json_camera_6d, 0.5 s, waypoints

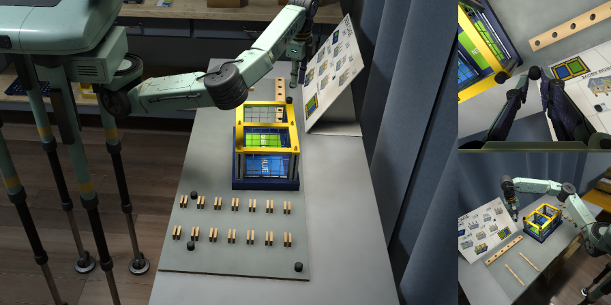R 214 -232 1495, 1 78 63, 48 -55 68, 19. Base. Camera 1767, 0 -78 -62
{"arm": {"position": [0.214, -0.232, 1.495], "rotation": [-0.875, -0.300, 0.380, 0.484, -0.552, 0.679], "gripper": 0.019}, "base": [0.000, 0.000, 0.000]}

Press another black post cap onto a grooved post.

{"arm": {"position": [0.198, -0.149, 1.377], "rotation": [-0.706, -0.446, 0.550, 0.708, -0.438, 0.553], "gripper": 0.008}, "base": [0.000, 0.000, 0.000]}
